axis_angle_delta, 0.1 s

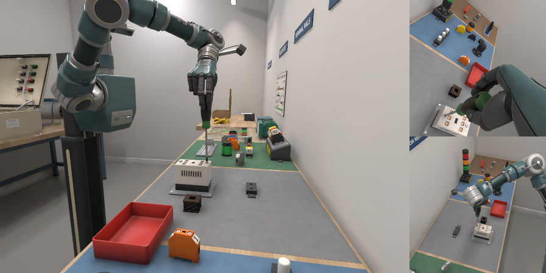R 515 -121 266, 1 -4 -100, 8 -100 5, 24, tips 15 26 124, 23 63 124, 6 67 125, -10 43 56, -22 42 51. Base. Camera 713 -770 302, -30 94 -19, 95 30 0

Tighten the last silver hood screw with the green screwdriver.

position: 0.0 -0.2 0.7; rotation: 0.01 0.01 1.00 14.0; gripper: 0.8; thumb: 0.2 2.5 -0.8; index: -0.1 -0.9 -0.3; middle: -0.1 -1.3 -0.5; ring: 0.0 -0.1 0.0; little: 0.0 0.0 0.0
base: 0.0 0.0 0.0
